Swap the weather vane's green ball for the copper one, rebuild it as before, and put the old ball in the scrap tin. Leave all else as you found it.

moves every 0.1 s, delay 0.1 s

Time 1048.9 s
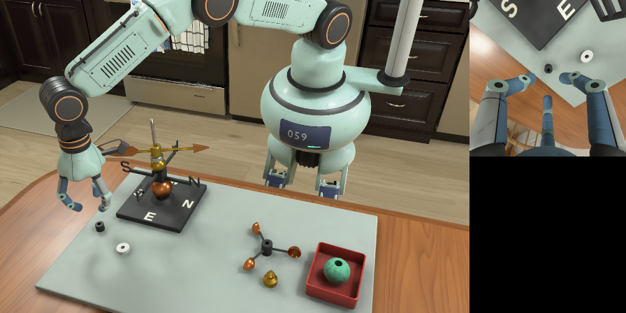C536 R424655419500600501495501400044t500470647i526515646m474515647e489556463

R500518500
R500508500
hold
hold
hold
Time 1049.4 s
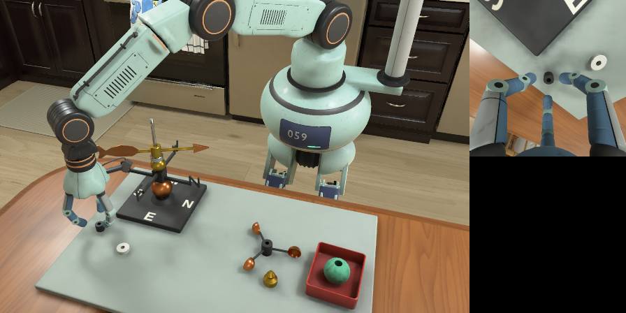C536 R424664420500600500495500400044t500470647i526515646m474515647e488562462

R501506500t500505500i496498500m505497500
R502511500
R503512500t500505500i496498500m505497500
R502511500t500505500i496498500m505497500
R501507500t500505500i496498500m505497500
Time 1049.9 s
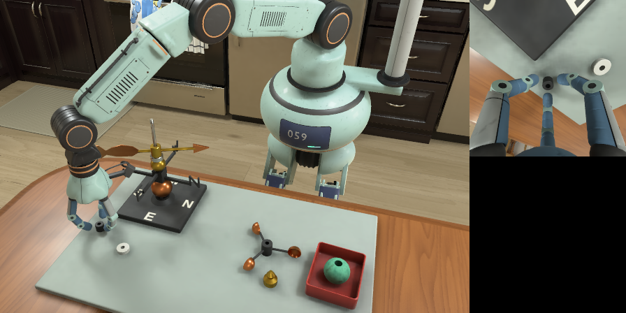C536 R425668420500600500495500400034t500475647i522513646m479512647e488563462

Rt500505500i496498500m505497500
Rt500505500i496498500m505497500
Rt500505500i496498500m505497500
Rt500505500i496497500m506497499
Rt500505500i496497500m506497499
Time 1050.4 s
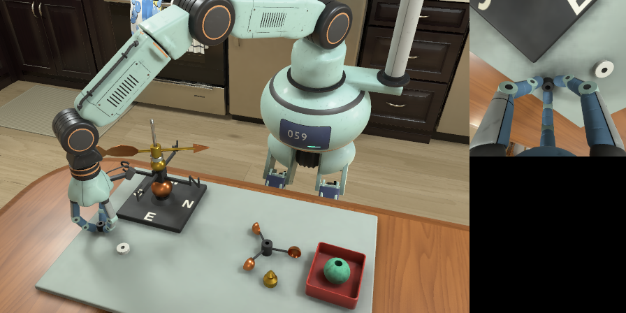C536 R425669420500600500495500400019t500483647i517510647m486508647e488564462

Ri496497500m501499499
Rt500503498i496498498m504497498
Rt500506496i492496495m509495495
Rt500507496i490495494m511494494
Rt500506497i492496496m508496496
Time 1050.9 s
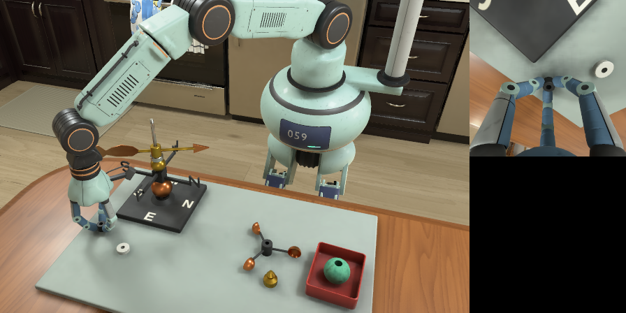C536 R425669420500600500495500400014t500486646i515509646m488507647e488564462

hold
R500499500
R500495500
R500488500
R500476500
R500465501
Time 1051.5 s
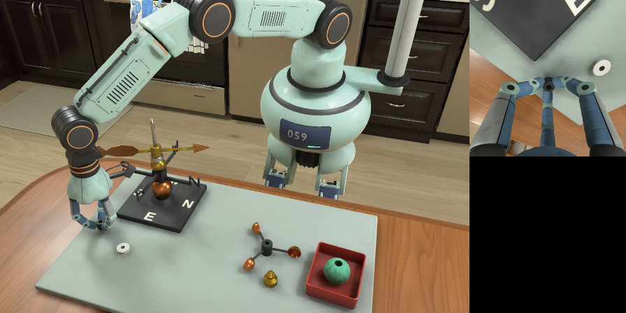C536 R425667420500600500495500400014t500486646i515509646m488506647e488562462

R501455501
R503450502
R509449506i492495496m509496496
R515452511t500506497i491495495m509496495
R522455515t500507497i491494495m510496495
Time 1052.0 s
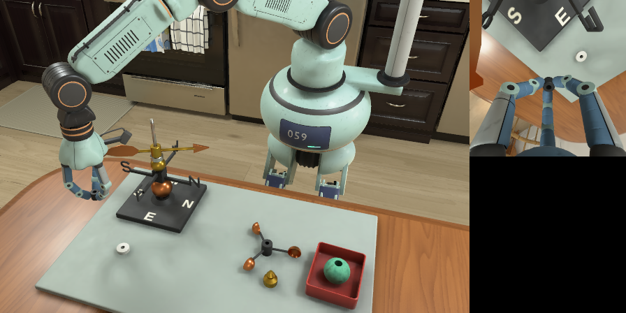C536 R427643421499600500495500400014t500486646i515509646m488506647e493546465

R527460518i489494494m511495494
R530462520500501499500t500508496
R531464521
R531464522501501499500
R530465521501501499500
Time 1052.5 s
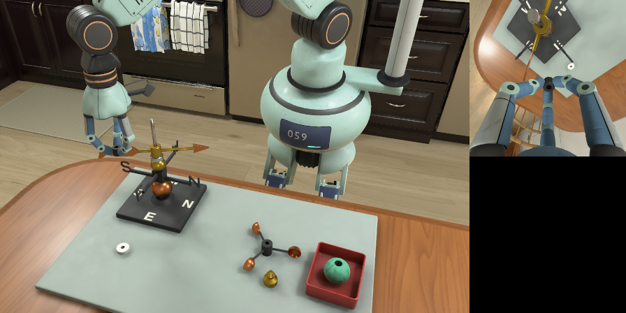C536 R442621431499600499495499400014t500486646i515509646m489507646e508521474

R529467520
R527470518500501500500
R520478513
R512487509501501499500
R505495504
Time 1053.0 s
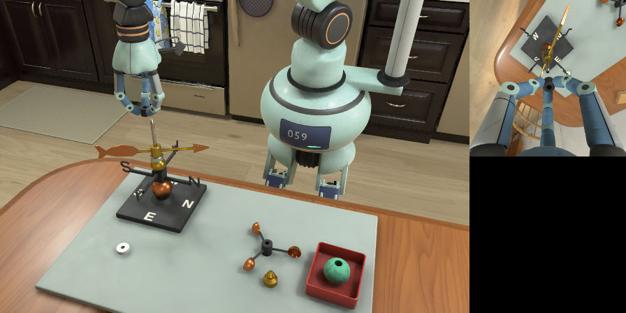C536 R456604441499600499493499400014t500486646i515509646m489507646e523506484

R502501501
hold
R500501500
hold
hold
R500503500
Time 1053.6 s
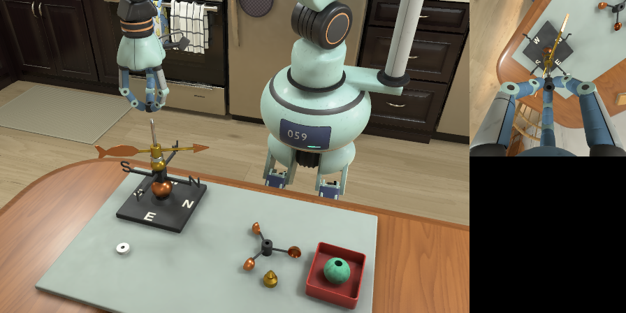C536 R458603442500600500492500400014t500486646i515509646m489507646e524505485

R500505500
R500507500
R500508499
R500509499
R500508500
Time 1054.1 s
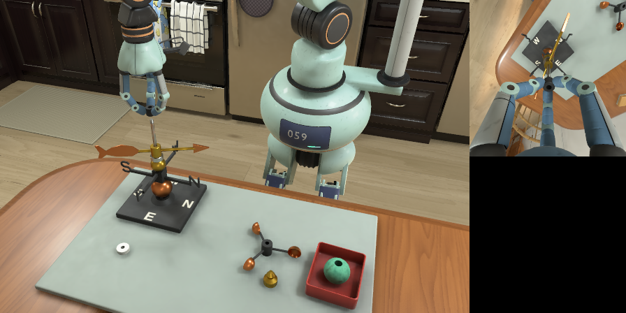C536 R458606442500600500492500400014t500486646i515509646m489507646e523506484

R500506500
R499505500
R500504500
R500503500
hold
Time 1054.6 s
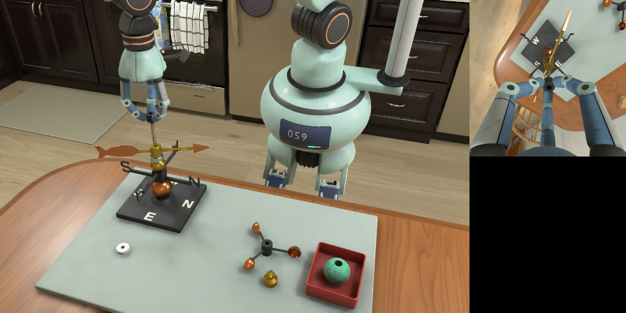C536 R458610442500600500492500400014t500486646i515509646m489507646e522507483

hold
hold
R500506500
R500513500
R499522500
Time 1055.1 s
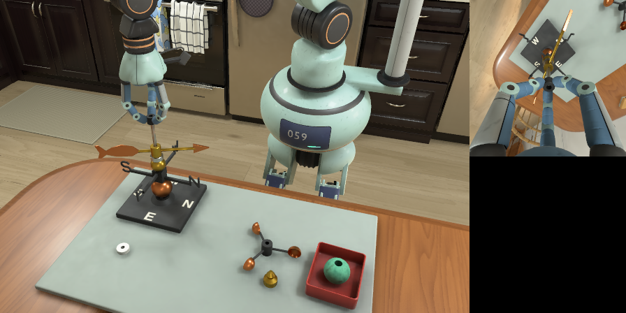C536 R458612442500600500492500400014t500486646i515509646m489507646e522507483

R499528500
R500528500
R500525500
R500516500t500506498i489495495m509496496
R500507500
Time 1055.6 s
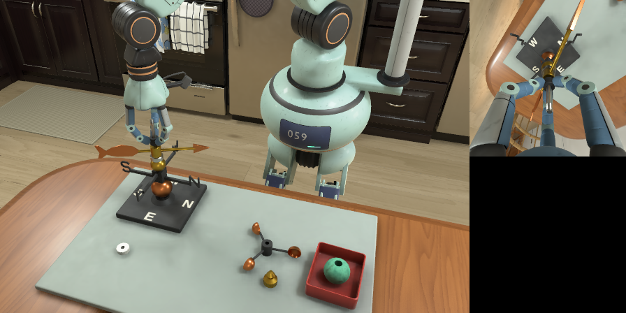C536 R458626442500600500492500400014t500486646i515509646m489507646e517511479

R500503500
Rt501507497i488495494m510495495
hold
hold
R500501500t500504498i494497497m505498497
R500499500t500501500i500500501m501500500
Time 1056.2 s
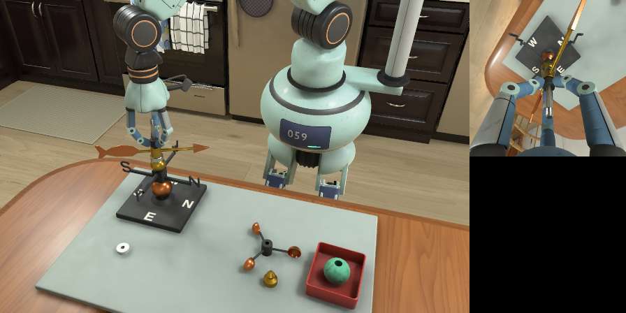C536 R458626442500600500492500400014t500486646i515509646m489506646e516512479

R500494500t500498500i502501500m498501500
R500486500t500496500i503502500m497502500
R500474500t500489499i509505499m489506499
R500464500t500484500i514508500m485509500
R501463499i509505500
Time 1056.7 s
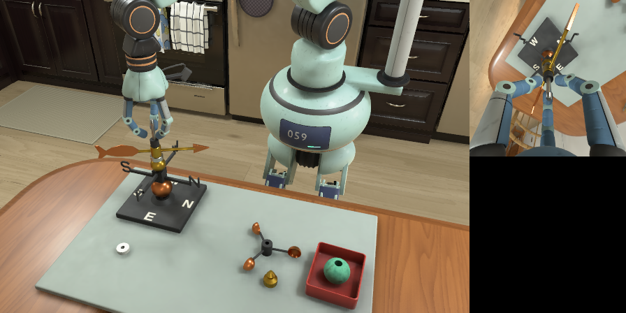C536 R458618442500600500492500400029t500478646i521512646m482510646e519510481

R503468498500501500500t500493500
R509482494500503500500m497501500
R516498490500505499500
R524512484500507499500
R530521480500509500500
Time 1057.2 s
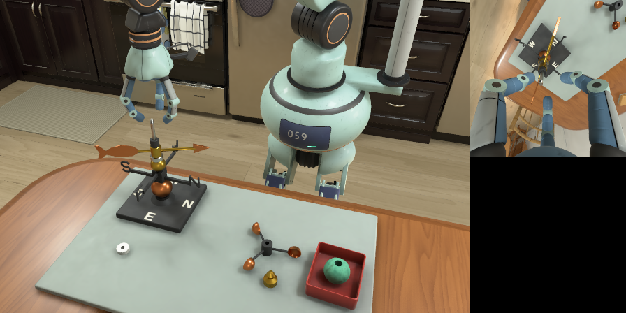C536 R463608439500600500487500401048t500468646i528516646m472516646e525505483

R534526478500511500500
R535527477500511500500
R536528476500511500500
R535527477499512499500
R535527477499512499500
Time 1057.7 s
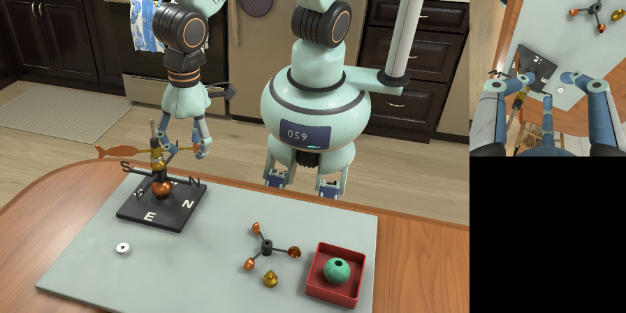C536 R482623426499600501467500406048t500468646i528516646m472516646e529507477

R536528477500511500500
R535527477500511500500
R536528477499511499500
R536527477499511499500
R536527477499512500500
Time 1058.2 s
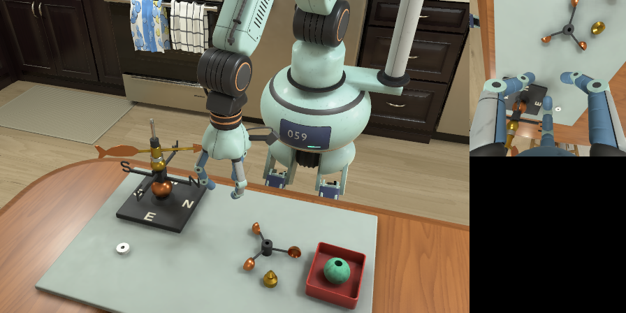C536 R501638413500600500447500415048t500468646i528516646m472516646e532512466

R536527477500512500500
R534527478500511499500
R527527482499509499500
R519526487499506500500
R510525493499503500500
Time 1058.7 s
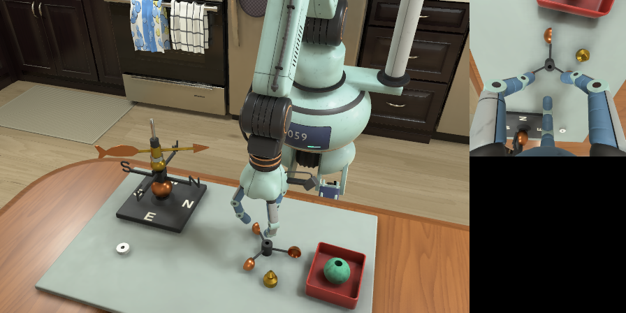C536 R518653402500600500431500427048t500468646i528516646m472516646e536521453

R503522498
R500514500
R500507500
hold
hold
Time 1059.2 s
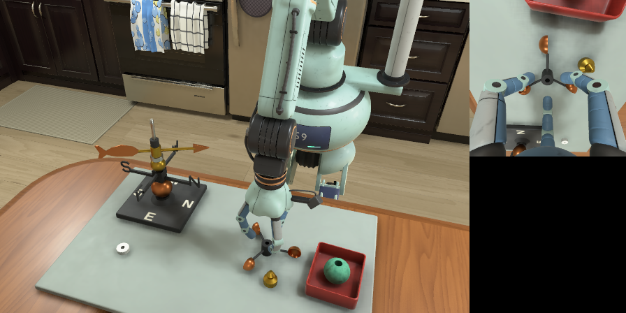C536 R520661401500600500430500428048t500468646i528516646m472516646e536527448

hold
R500503500t500504500i496498500m504498500
R500507500
R501512500t500504500m504498500
R501515500500501500500t500504500i496498500m504498500
R501513500t500504500m504498500
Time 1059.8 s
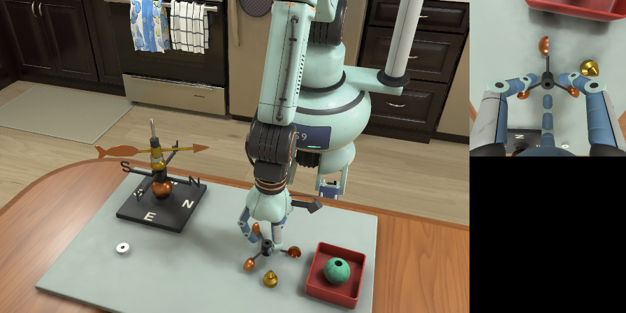C536 R520665401500600500430500428040t500472646i524514646m476514646e536529446

R500509500t500504500i496498500m504498500
Rt500504500i496498500m504498500
R500501500t500504500i496498500m504498500
Rt500504500i496498500m504498500
Rt500504500i496498500m504498500
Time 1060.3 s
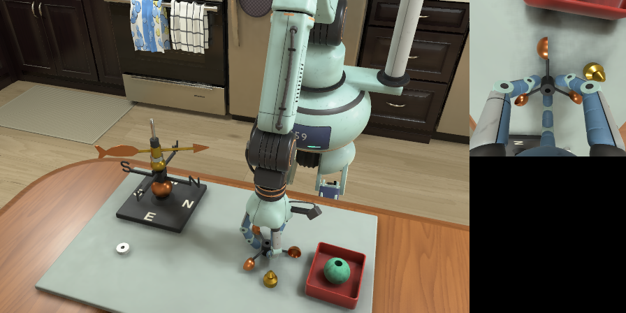C536 R520668401500600500430500429027t500479646i519511646m482511646e535532445

Rt500504500i496498500m504498500
Rt500504500i496498500m500499500
Rt500499500i496497500m499500500
Rt500501499i498498499m503498498
Rt500505498i495496497m509495497
Ri496497497m508496497
R500499500t500507498i494497497m508496497
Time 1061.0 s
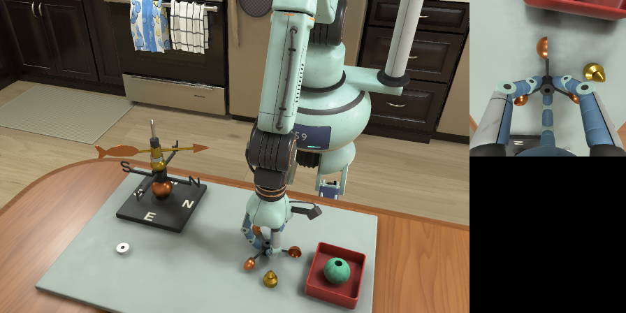C536 R520668401500600500430500429020t500482646i515508646m484509646e535532444

R500495500
R499488501m507495496
R497478502i493496496
R493469505
R483463511t500506497i492496496m508494496
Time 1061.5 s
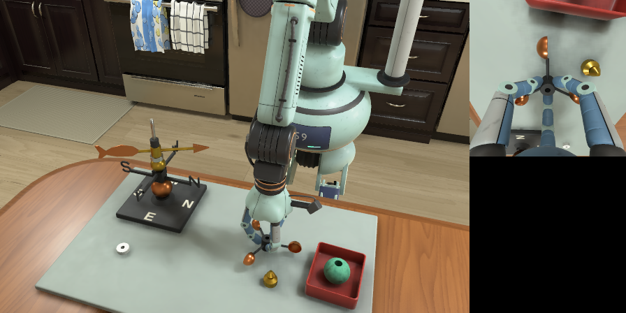C536 R520663401500600500430500429019t500483647i515509646m485509646e536528447

R475463516501501500500t500507496i492495496m509494495
R470462519t500508496i491495496m511493495
R470461520500501500500i491494495
R470461519500502500500
R470461519
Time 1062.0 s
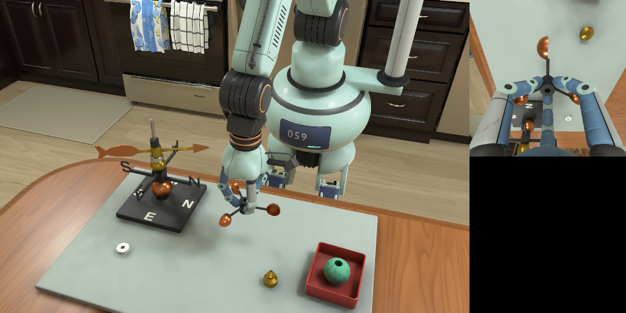C536 R507642410500600500429500430018t500483646i514509646m485509646e534515462

R470461519
R470461519501501500500
R470462519501502500500
R470462519
R470461519500501501500
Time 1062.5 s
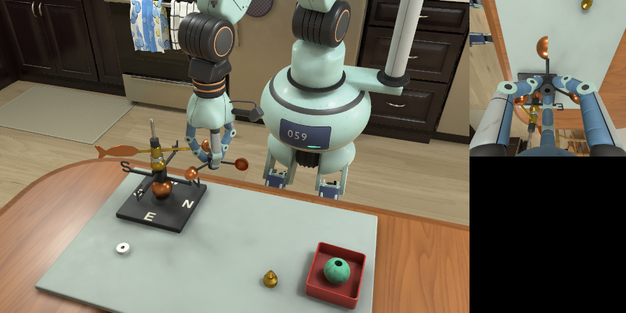C536 R490621421500600500427500432018t500483646i514508646m485509647e533506475

R469463520
R466469522501501500500
R462476523501502500500
R460485525
R462494525
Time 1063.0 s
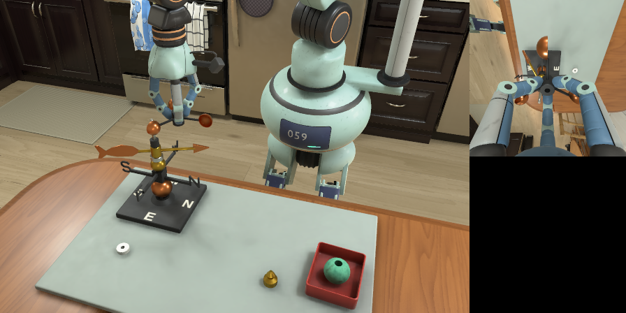C536 R472602432500600500425500433018t500483646i514508646m485509647e531503484

R470499519
R480501512500501501500
R490503506
R497503502
R500502500
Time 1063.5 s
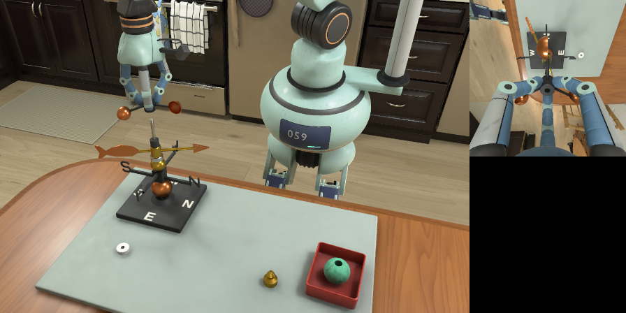C536 R458602441500600500425500434018t500483646i514508646m485509647e525505485

hold
hold
R501503500
R501505500
R500507500
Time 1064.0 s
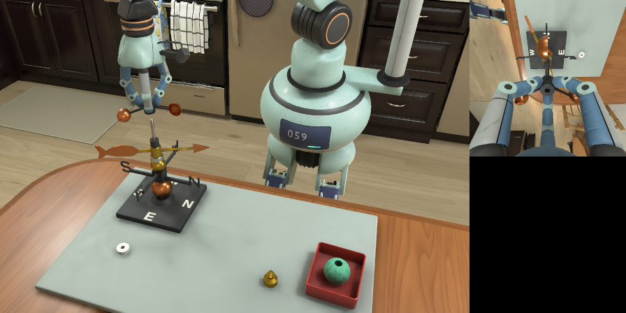C536 R458603441500600500425500434018t500483646i514508646m485509647e525505485

R500508499
R500509499
R501508500
R501506500
R500505500
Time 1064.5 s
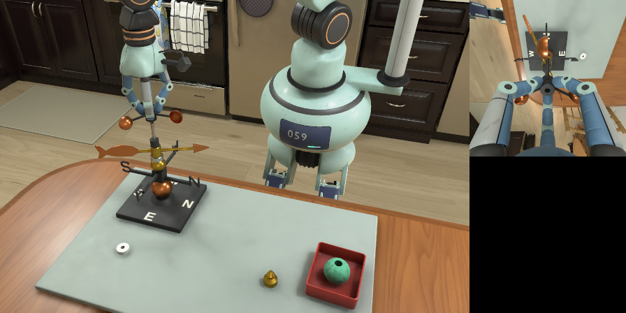C536 R458607441500600500425500434018t500483646i514508646m485509647e524506484

R500505500
R500505500
hold
hold
R501503500
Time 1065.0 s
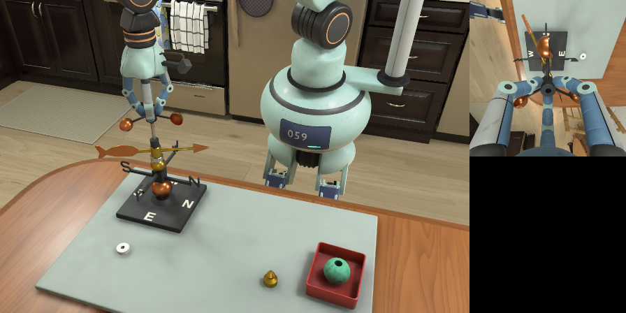C536 R459608441499600500425499434018t500483646i515509646m486508646e523506484

R502502500
R501502501
R501502503
R499502503
R498502502
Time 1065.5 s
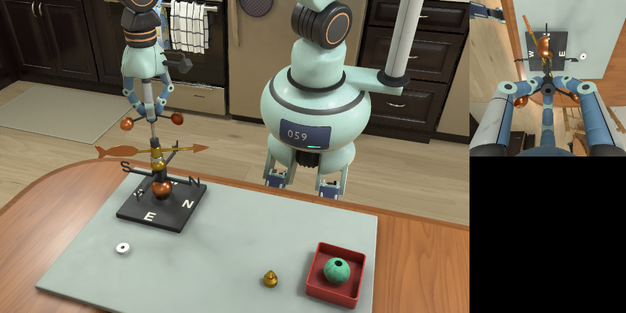C536 R459608441499600500425499434018t500483646i515509646m486509646e524506484

R497502501
R497502499
R498500497
R500499497
R501499497t500509496i490496496m509494495
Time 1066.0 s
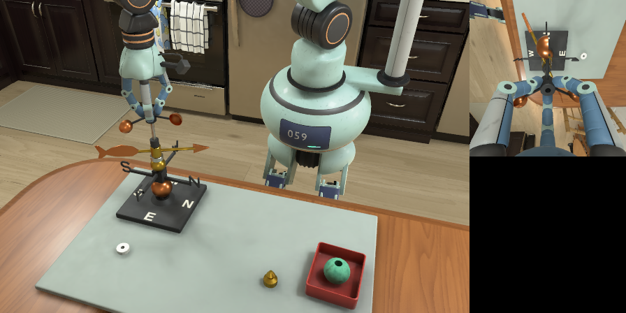C536 R458608441500600500425500434018t500482646i515508646m485508646e523507483

R502499497
R503499499
R502500500i492494496m511494494
R500501501
R499502501
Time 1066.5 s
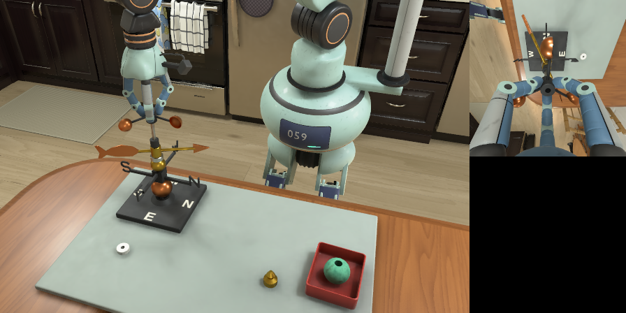C536 R459608441500600500425500434018t500483646i514509646m485508646e523506483

hold
hold
R500500500
hold
R500501500m511495495
R500504500
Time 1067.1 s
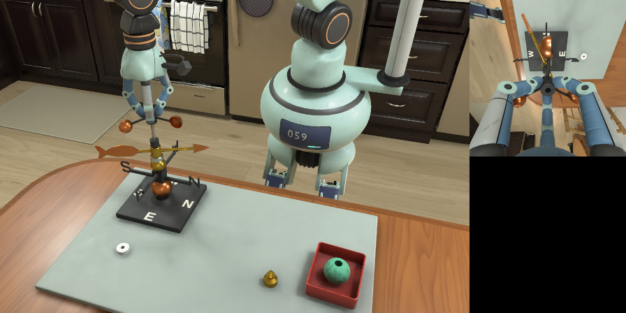C536 R458609441500600500425500434018t500483646i514509646m485508646e523506483

R500509500
R500516500
R500522500
R500522499
R500517499i493493496
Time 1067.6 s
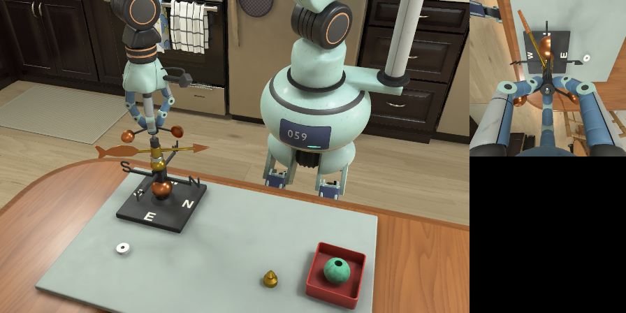C536 R458617441500600500425500434018t500483646i514509646m485508646e521508482

R500511499
R500505499
hold
R500502499
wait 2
R500501499t500505498i496497498m505497498
R500499499t500499500i499500500m501500500
R500494499t500498500i502501500m498501500
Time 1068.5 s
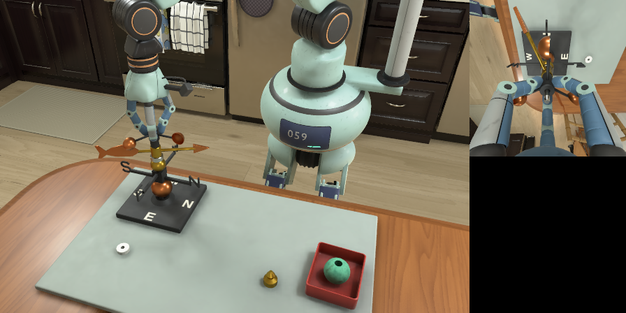C536 R458621441500600500425500434018t500482646i514508646m485508646e519510480

R500487500t500496500i504502500m497502500
R500475500t500490500i510505500m491506500
R500467499t500485500i513508501m487508500
R498470495t500489500
R495478489t500495500i507504500m494504500
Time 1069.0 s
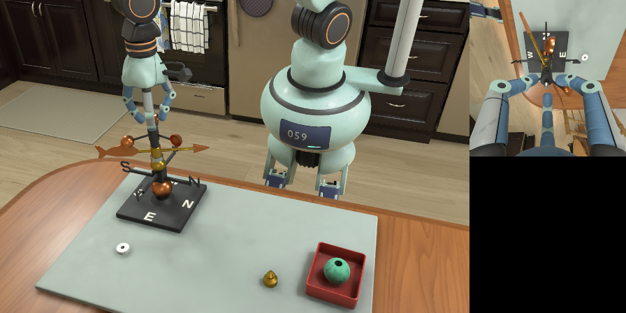C536 R458611441500600500425499434039t500471647i523513646m477513647e523507483

R490491478500502499500
R486504469
R486519467500502500500
R486530469500503500500
R487535469500503500500
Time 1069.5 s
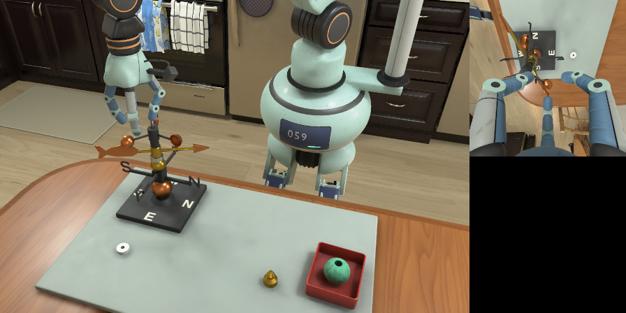C536 R453609429500600500423500436052t500466647i529517646m471517647e517513477

R486536469500503501500
R486537469499503501500
R487538470499503500500
R488540473499502500500
R490542478499502501500
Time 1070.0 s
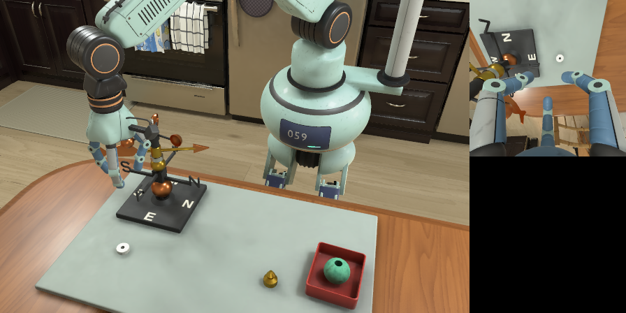C536 R445628412501600501419501441052t500466647i529517646m471517647e505532463

R493547484499502501500
R495548490499502501500
R498547495500502501500
R499545499
R500536500499501500500
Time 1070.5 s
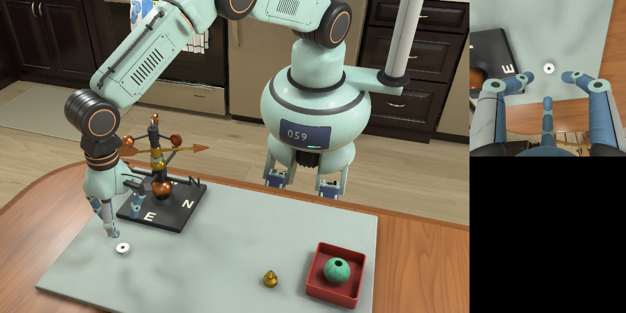C536 R442654404500600501417500444052t500466647i529517646m471517647e499551455

R500525501499501500500
R500514501
R500507500
hold
hold
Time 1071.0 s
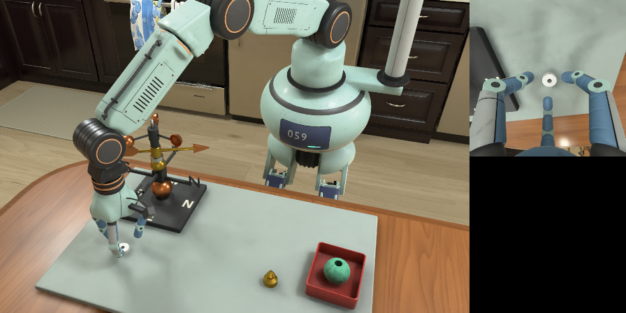C536 R442666404500600500416500445052t500466647i529517646m471517647e497558454

hold
R500503499t500505500i496498500m505497500
R500507498
R500510498i496498500m504498500
R500510498t500503499i497498499m503498498
R500508499t500506498i493496498m508496497
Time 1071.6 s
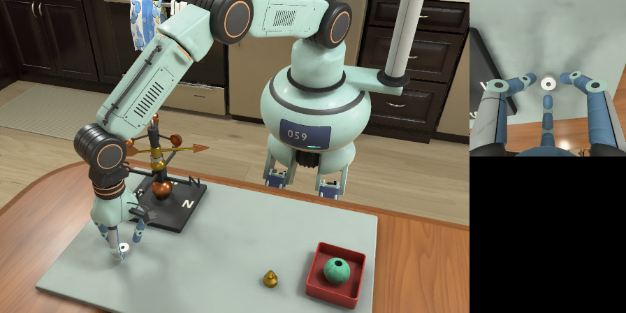C536 R442669403500600500416500445043t500471647i526515646m475515647e496561453

R500505499t500501500i499500500m499500500
Rt500499501m498501501
R499501500t500497501
hold
Rt500497501m498501501
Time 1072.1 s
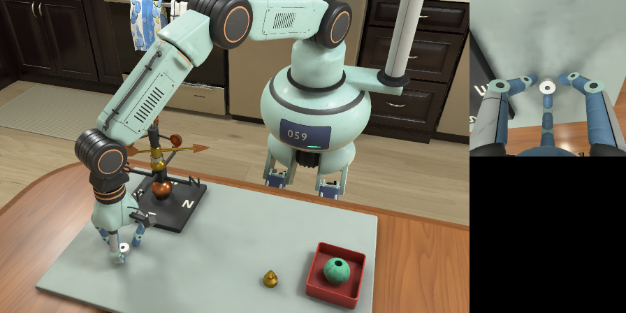C536 R442671403500600500417500445039t500473646i524514646m477513646e496563453

Rt500503501i497498501m503499501
R500501500
R500500500t500504500i496497500m504498500
Rt500506500i495497500m505497500
Rt500506500i495497500m505497500
Rt500505500i495497500m505497500
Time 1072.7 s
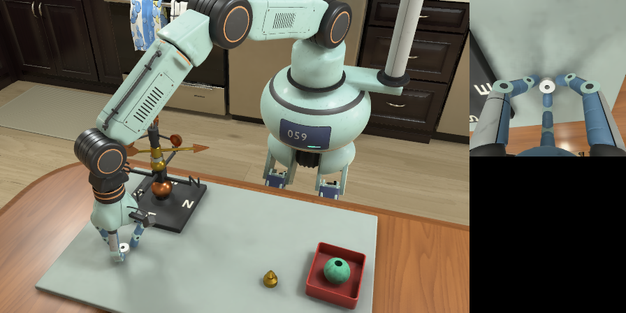C536 R441670403500600500416500445030t500478647i519511647m479512647e496563453

R501501500t500506500i495497500m506497500
Rt500506500i495497500m506497499
Rt500502499i497498499m505497498
Rt500505497i492495496m510494495
Rt500509495i488493493m514492493
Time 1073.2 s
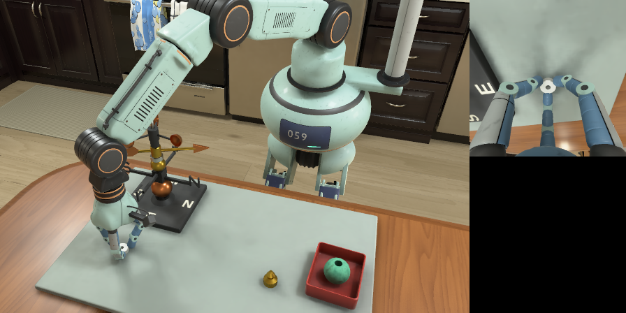C536 R441670403500600500416500445023t500482647i516509648m481511648e496562453

Rt500510495i487493492m515492492
hold
R500500500m514492493
R500496500i488494494
R499489500
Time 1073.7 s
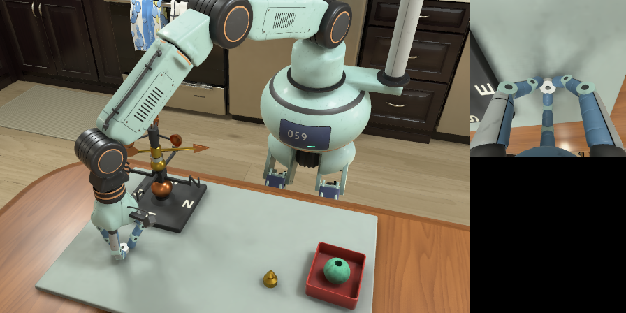C536 R442670403500600500417500445021t500483646i515508646m482510647e496562453

R499478500
R500468500
R500458500
R501452503500499500500
R503451507500496500500
